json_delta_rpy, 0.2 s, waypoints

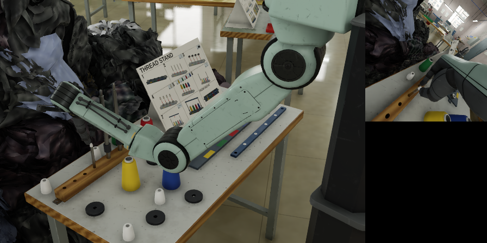R 727 107 924, 4 -6 -100, 51 -86 7, 9, tips 19 36 148, 21 76 150, 8 52 90, -13 49 79. Camera -336 761 1695, 60 -62 -51, -72 -69 -1

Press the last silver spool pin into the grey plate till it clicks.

{"arm": {"position": {"x": 0.0, "y": 0.1, "z": 0.6}, "rotation": {"roll": 0.1, "pitch": -0.1, "yaw": 0.0}, "thumb": {"thumb_x": -0.2, "thumb_y": -0.3, "thumb_z": 0.7}, "index": {"index_x": -0.1, "index_y": 0.2, "index_z": 0.0}, "middle": {"middle_x": 0.0, "middle_y": 0.0, "middle_z": 0.1}, "ring": {"ring_x": 0.0, "ring_y": 0.3, "ring_z": -0.6}}}
